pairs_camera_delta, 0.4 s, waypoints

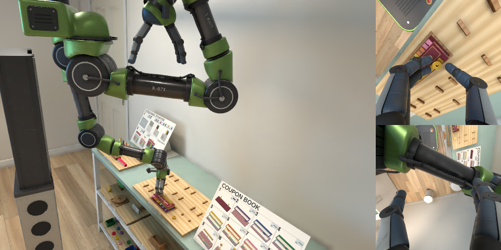R -82 -184 695, -7 93 35, 86 -13 50, 126, tips 0 -75 146, 12 74 147, -12 74 147. L -147 360 1393, -7 95 30, 17 -28 94, 26, tips 0 22 145, 12 -21 147, -12 -21 146. Base. Camera 1707, 6 -93 -35

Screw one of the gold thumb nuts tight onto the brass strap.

R: position x=+0 y=+0 z=+0 | L: position x=-3 y=+4 z=-1 rotation rx=+4.1 ry=-53.4 rz=-19.7 grip=+1 thumb thumb_x=+0 thumb_y=+0 thumb_z=+0 index index_x=+0 index_y=+0 index_z=+0 middle middle_x=+0 middle_y=+0 middle_z=+0 | base forward=+0 left=+0 turn_left=+0.0
